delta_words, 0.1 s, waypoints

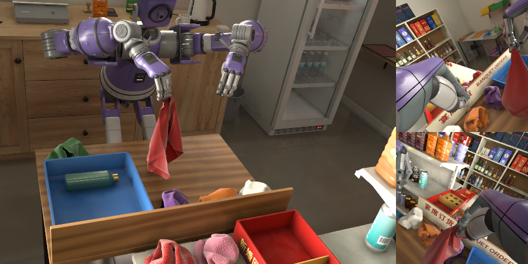R -10 575 1142, 35 93 -4, 59 -26 -77, 0, tips 14 43 125, 22 51 126, 4 46 125, -12 47 122. L 167 574 1214, -18 95 -25, 4 26 96, 0, tips 13 -41 124, 22 -49 125, 4 -50 125, -12 -50 121. Base. Camera 927, 8 52 85, 99 -16 0

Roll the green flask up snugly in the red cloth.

R up 4 away 1 tipnear 1 ccw 3t502516494i499490497m501497498r500501500 L right 3 down 5 away 6 tipaway 0t500497499i500497501m500501499r500500500 B500500500
